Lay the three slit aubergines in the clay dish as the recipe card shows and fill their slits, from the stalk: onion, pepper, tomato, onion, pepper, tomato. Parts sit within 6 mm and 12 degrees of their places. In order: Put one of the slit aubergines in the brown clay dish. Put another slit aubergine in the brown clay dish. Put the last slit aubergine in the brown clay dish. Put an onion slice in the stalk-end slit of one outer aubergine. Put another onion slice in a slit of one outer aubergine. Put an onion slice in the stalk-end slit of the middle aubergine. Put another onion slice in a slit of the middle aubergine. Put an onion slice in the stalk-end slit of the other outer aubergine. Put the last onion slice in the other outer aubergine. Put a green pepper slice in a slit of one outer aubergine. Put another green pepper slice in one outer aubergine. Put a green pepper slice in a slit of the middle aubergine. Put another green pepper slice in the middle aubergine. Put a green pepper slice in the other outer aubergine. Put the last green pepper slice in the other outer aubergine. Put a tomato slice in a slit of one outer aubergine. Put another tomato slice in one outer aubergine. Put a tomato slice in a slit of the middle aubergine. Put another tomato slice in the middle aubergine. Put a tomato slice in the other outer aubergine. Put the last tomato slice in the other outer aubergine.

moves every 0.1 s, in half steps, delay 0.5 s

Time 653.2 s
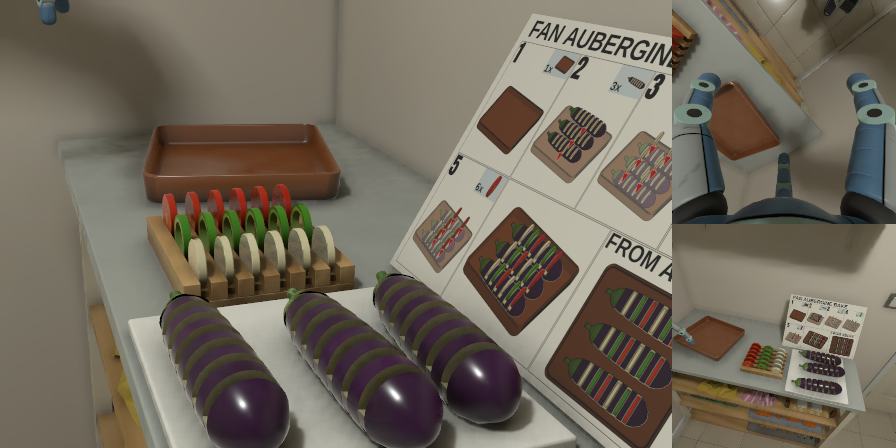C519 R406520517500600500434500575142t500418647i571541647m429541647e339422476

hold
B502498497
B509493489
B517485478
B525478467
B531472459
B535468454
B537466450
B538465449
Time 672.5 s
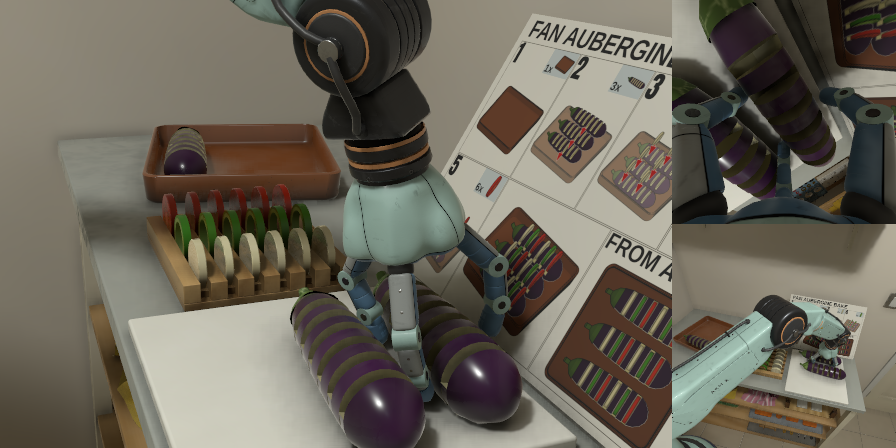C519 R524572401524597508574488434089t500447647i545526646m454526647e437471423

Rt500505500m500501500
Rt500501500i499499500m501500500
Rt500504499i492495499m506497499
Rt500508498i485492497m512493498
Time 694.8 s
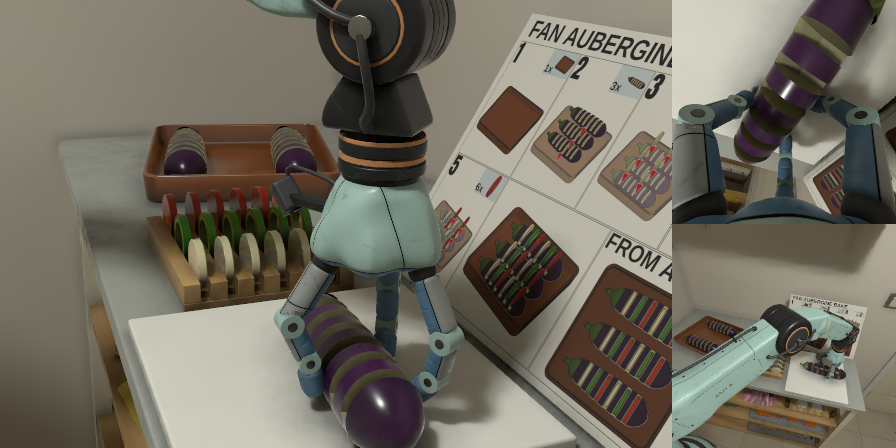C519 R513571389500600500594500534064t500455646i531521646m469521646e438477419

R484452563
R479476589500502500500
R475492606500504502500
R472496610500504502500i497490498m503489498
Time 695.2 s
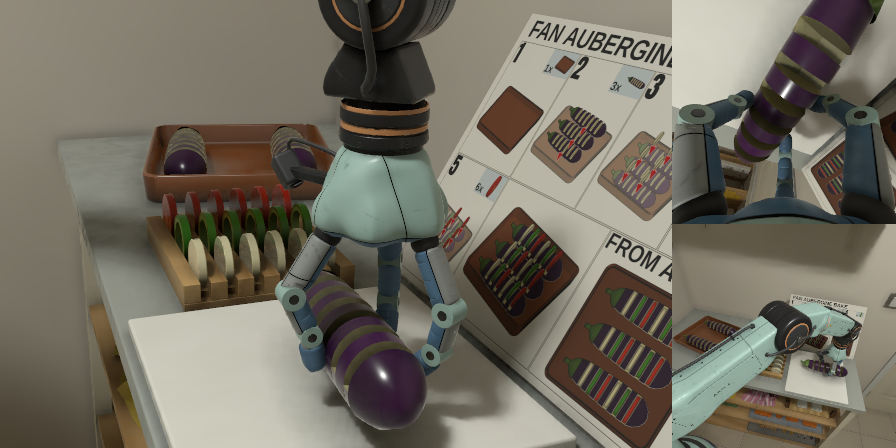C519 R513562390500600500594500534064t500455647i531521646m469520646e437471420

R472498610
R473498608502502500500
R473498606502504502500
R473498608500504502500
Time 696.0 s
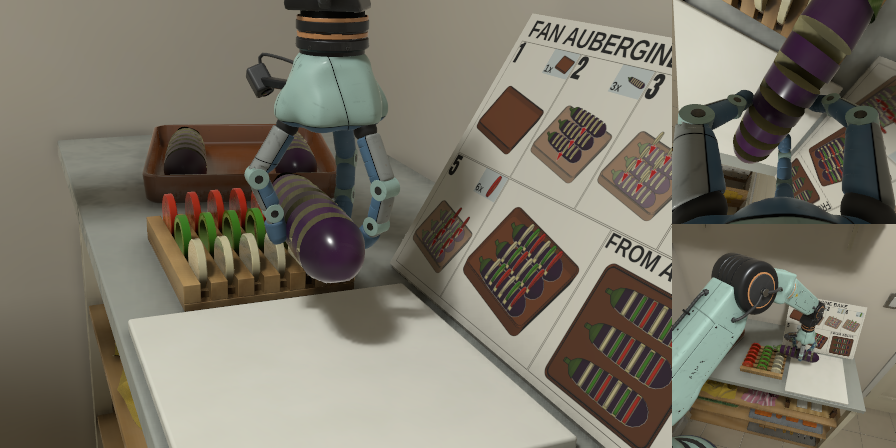C519 R502556432501600500595500530064t500454647i532520646m468519646e428449443

R473498606502502500500
R473498608502504500500
R473498610
R473498610500504502500
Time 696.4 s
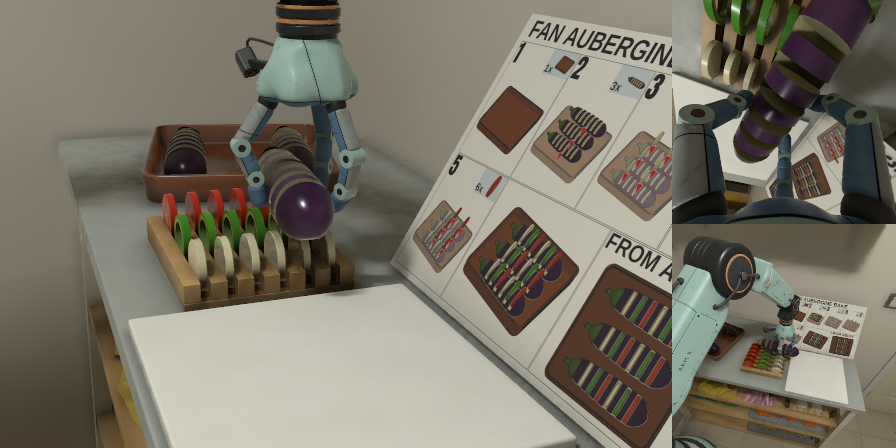C519 R496556456500600499596500527064t500454647i532520646m468519646e424445454

R473500606
R471500608502502500500
R471498608502504500500
R473498608
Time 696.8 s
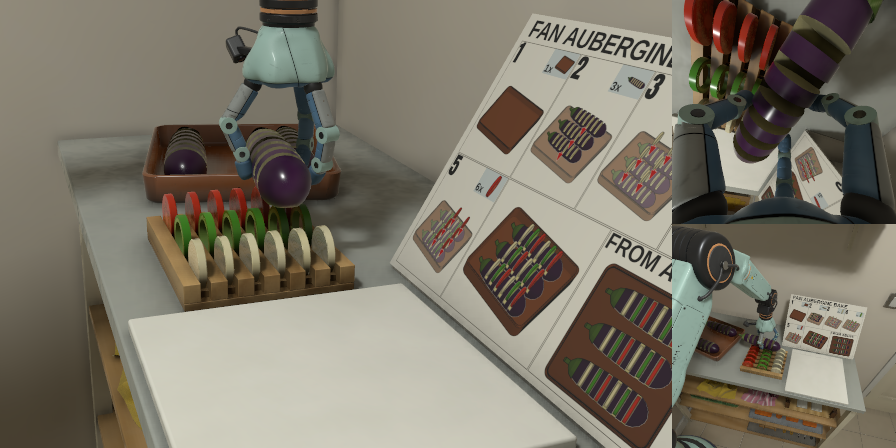C519 R490556479501600500597499525064t500454647i532520646m468519646e421443464

R473500608502502502500
R473500608502504502500
R473498606
R473500606502504500500
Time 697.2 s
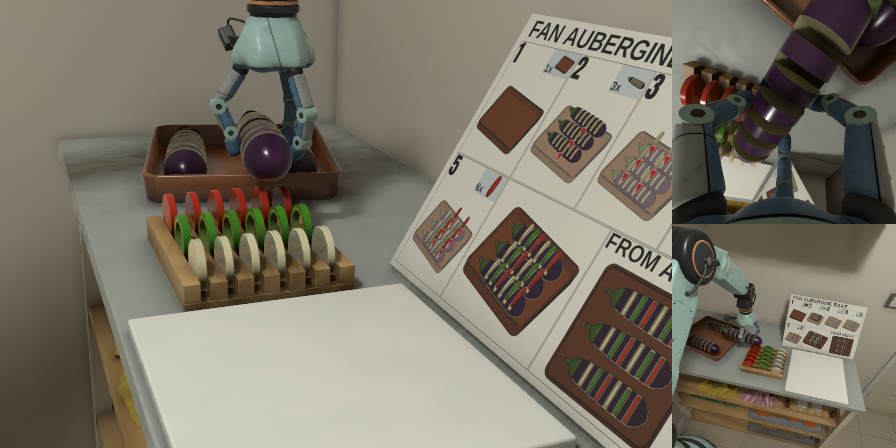C519 R484556503501600499598500522064t500454647i532520646m468519646e418444475

R474506600
R478514585502502500500
R485516556
R493510525
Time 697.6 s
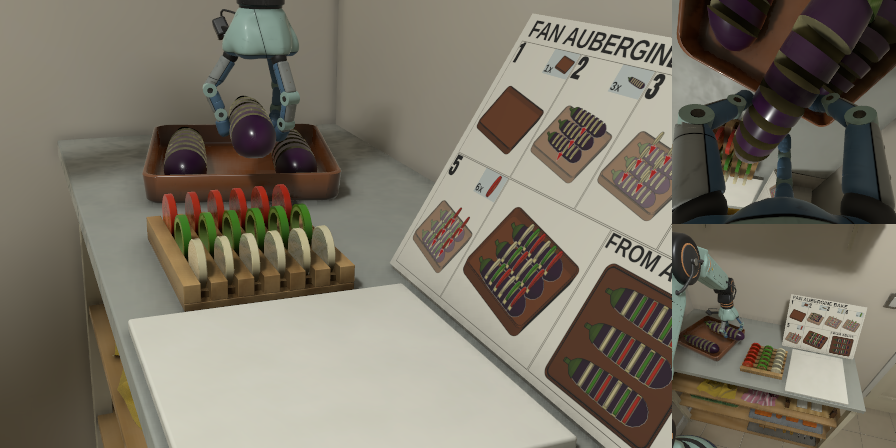C519 R478556526500600500598500520064t500454647i532520646m468519646e417448486

R499504506
R500502500
hold
hold
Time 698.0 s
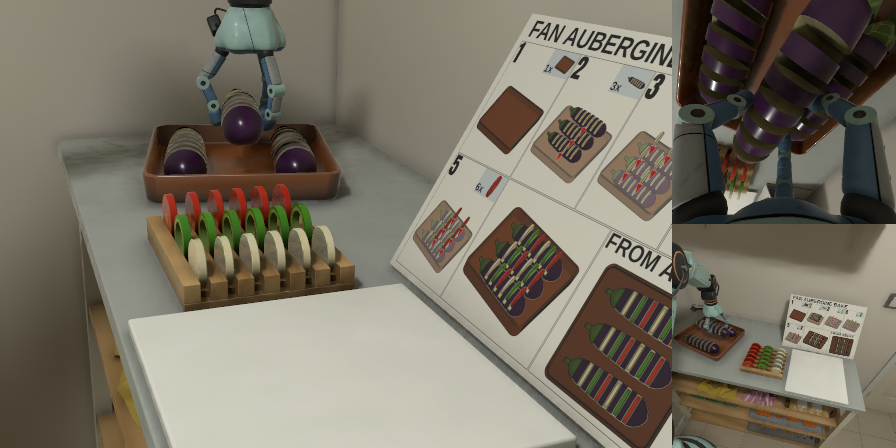C519 R473558545500600500598500518064t500454647i532520646m468519646e416454495

hold
hold
R500506500
R500516500
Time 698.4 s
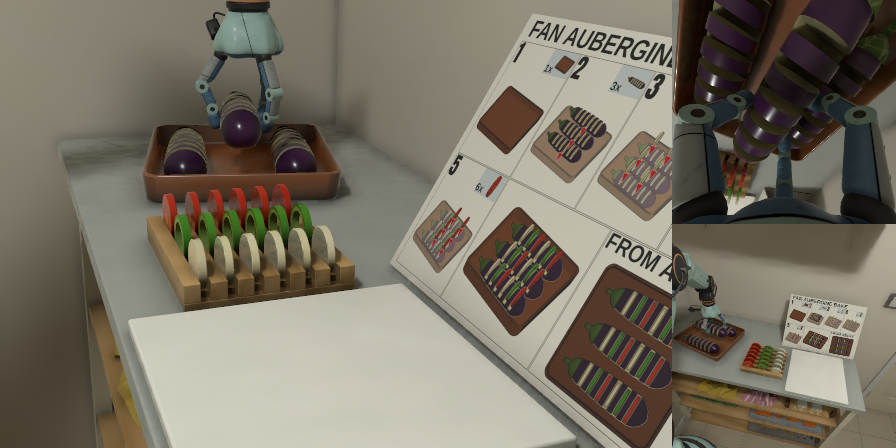C519 R473559546500600500598500518064t500454647i532520646m468519646e416454496

R500530500
R500542500502500500500
R500544498
R500538498
R500528500
R500518500t500512498i497495499m503495499
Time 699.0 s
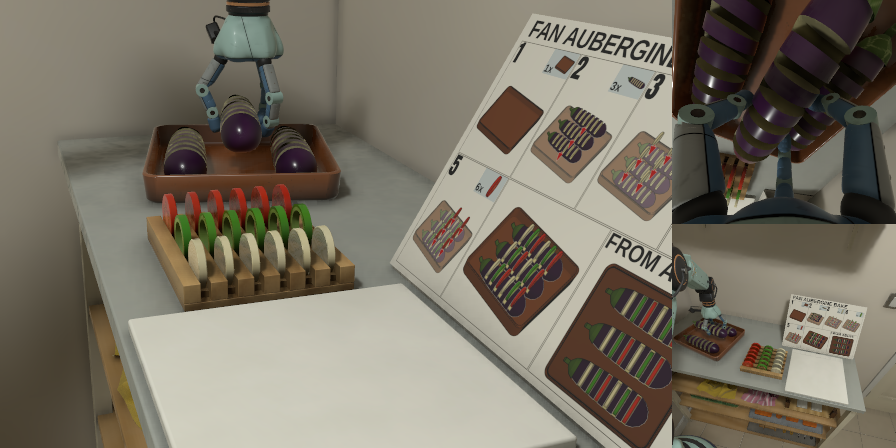C519 R473562546500600500598500518064t500454647i532520646m468519646e417456496

R500508500t500504500i499497500m500497500
Rt500499500i501500500m499500500
R502500500498500500500t500497500i503501500m497501500
Rt500497500i504501500m497501500
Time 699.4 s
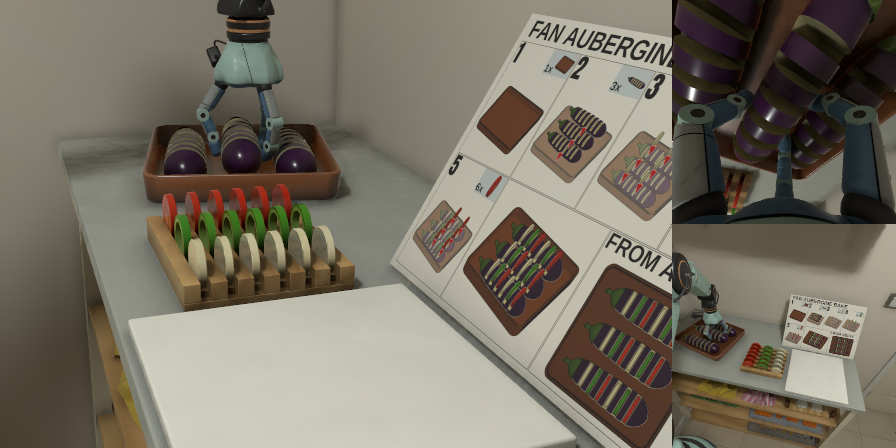C519 R473571545500600501598500518064t500454647i532520646m468519646e419460498

Rm497501500
R500498500
R500492500m498501500
R500488500
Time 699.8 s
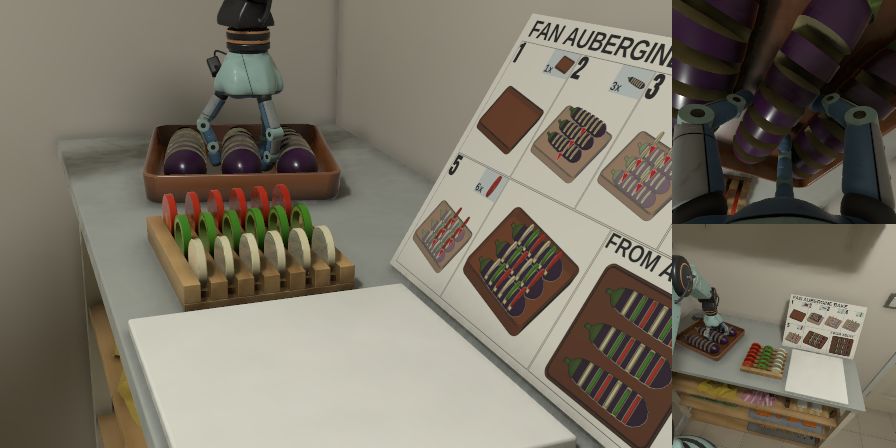C519 R473572545500600501598500518067t500452647i532521646m468520646e419461498

Rm499500500
hold
Rt500502500
Rt500503500
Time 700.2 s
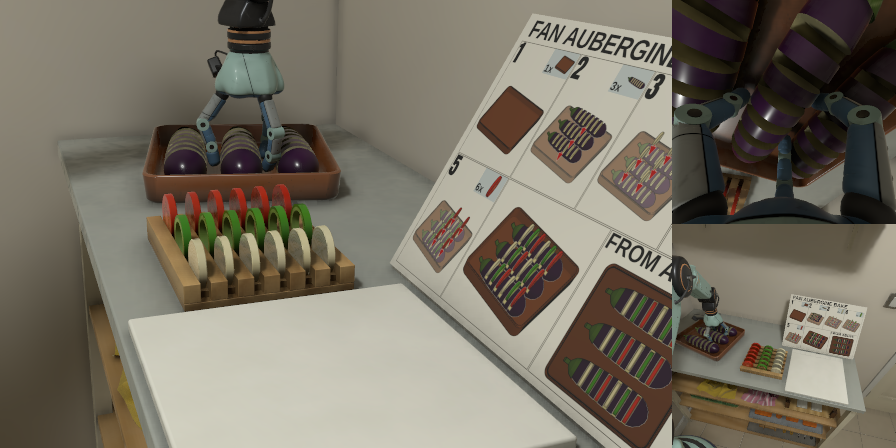C519 R473572545500600500598500518072t500449647i535522646m465521646e419461498

R500496500
R500482502t500503500
R502464502
R500454500
R500450496t500506499i496496500m504497500
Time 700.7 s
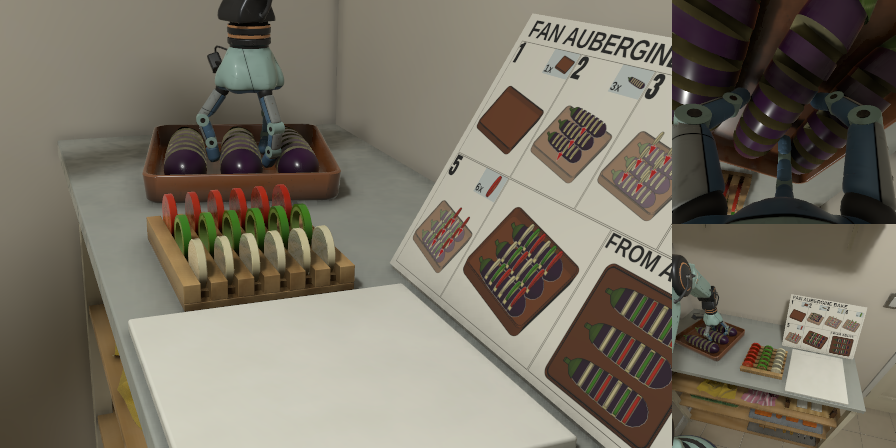C519 R473571545500600500598500518073t500450647i536522646m464521646e419460498

R499450478t500512499i490493500m510494500
R500452456498498502500t500512499
R501470427498496502500t500512500i490494500m510494500
R500488405500494500500t500511500i490494500m509494500
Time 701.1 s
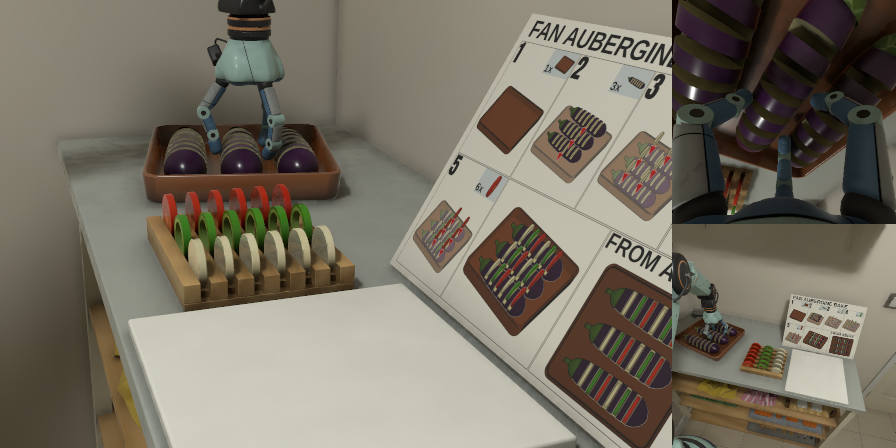C519 R473566546500600500598500518071t500453647i536522646m464521646e417457497

R499498397500494500500t500511500i496498500m508495500
R499498395500494500500t500510500i496498500m504498500
R499500395498494500500t500504500i497498500m503498500
R499500395498494500500t500499500i499499500m501500500
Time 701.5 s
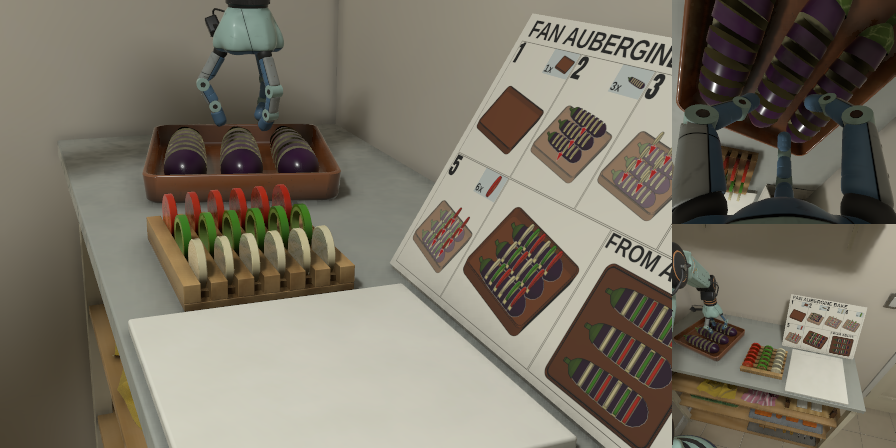C519 R473555539500600500598500519050t500464646i527516646m473516646e415449490

R499500395t500502499i494497498m506496498
R499498397498496500500t500502500i499499500m501499500
R497500396498494500500t500504499i495497498m504498498
R497500398500494500500t500507498i492495497m507496497
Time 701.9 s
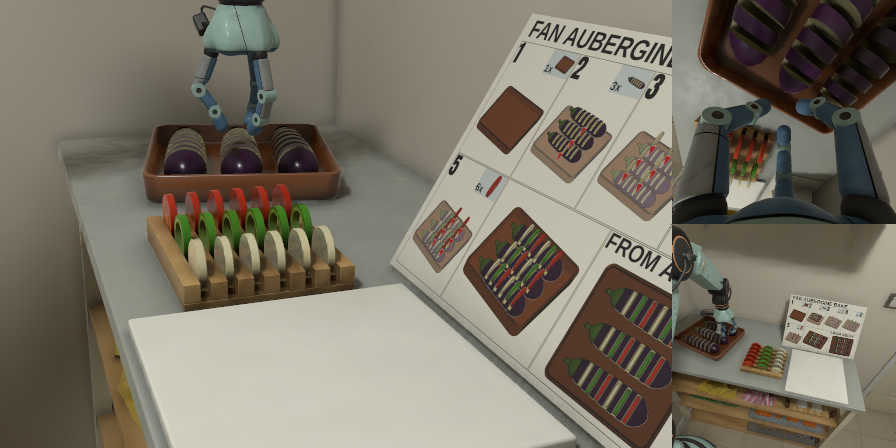C519 R473555516500600501597500524031t500477646i521512647m480512646e413440479

R499500397500494500500t500501500i498499500m501499500
R499500395498494500500t500503499i495498498m504497498
R499500393498494500500t500497502i506504503m494503503
R499498395498494500500i505503502
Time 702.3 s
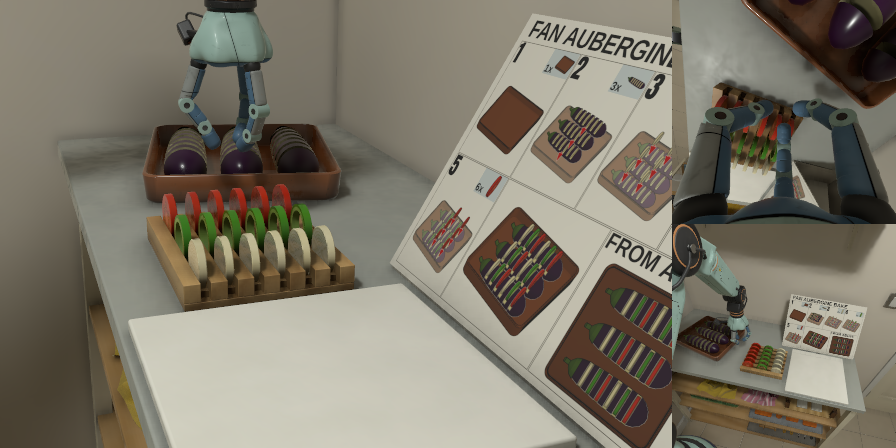C519 R473555493500600500596500527024t500478646i517510646m484509646e411435468

R499500397498494500500
R499504399498494500500
R499512413t500499500
R497520432498496500500
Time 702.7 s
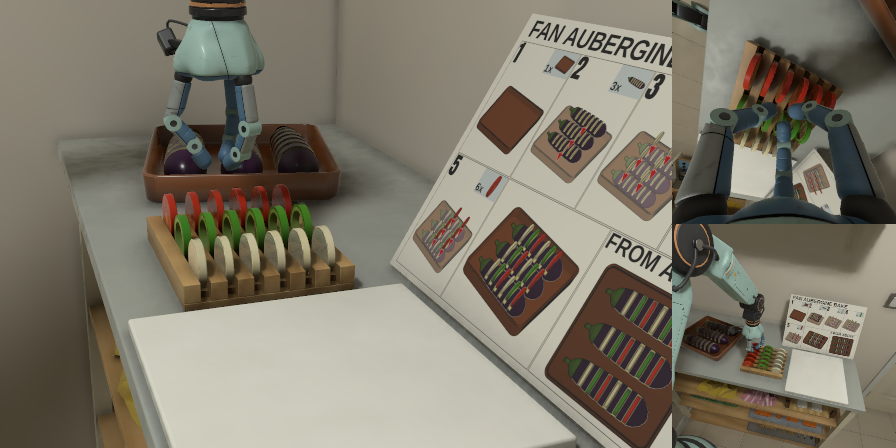C519 R472555470500600501595500532015t500482645i512507644m487507644e410433459

R499518462
R500510488
hold
R500502500
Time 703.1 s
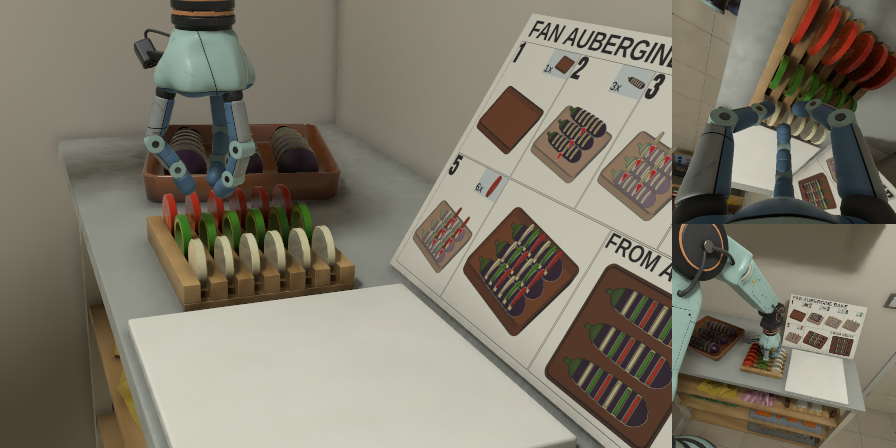C519 R472555448500600501593500536025t500480647i517510646m482510647e411433450

hold
R500500500
hold
hold
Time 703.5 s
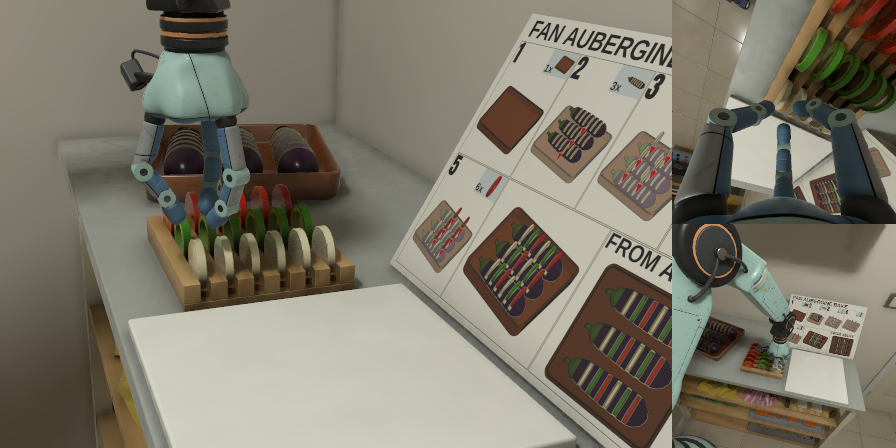C519 R472559441500600500593500537025t500479647i518510647m482510647e413434448

R498514500
R498528502
R500532502
R500530500t500505500i496497500m505498500
R500524500
R500516500t500505500i496497500m505497500
